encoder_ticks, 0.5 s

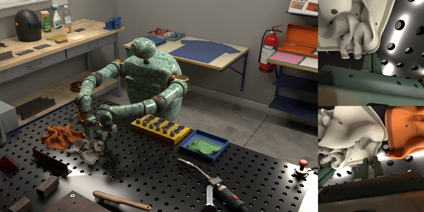R joints 115 -6 -103 32 -100 101 -166, 679 1 30, 2 13 -99, -13 -98 -13, 14. L joints 108 13 -87 48 127 -113 -17, 687 138 13, 0 -1 -100, -100 0 0, 2. Torso joints 172. Base. Camera 1736 1163 1026, -74 -49 -47, -56 83 1
3351,1975,879,2411,906,3197,155,14,3281,2195,1053,2596,3489,761,1849,2,172,0,0,2048

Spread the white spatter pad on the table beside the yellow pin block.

3352,1981,881,2424,905,3190,166,2,3279,2194,1053,2595,3488,762,1847,0,172,0,0,2048
